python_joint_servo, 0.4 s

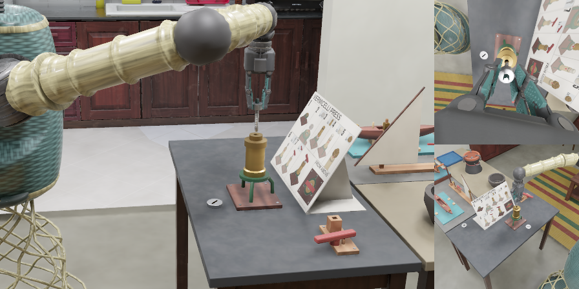R joints 117 41 71 104 110 85 -15, 726 -148 302, 0 0 -100, 96 -29 0, 28. Torso joints 597. Camera 79 -1743 791, 30 89 -34, 95 -31 2
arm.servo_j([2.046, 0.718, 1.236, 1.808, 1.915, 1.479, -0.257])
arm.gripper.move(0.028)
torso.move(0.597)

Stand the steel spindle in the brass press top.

arm.servo_j([2.043, 0.718, 1.233, 1.810, 1.911, 1.475, -0.255])
arm.gripper.move(0.000)
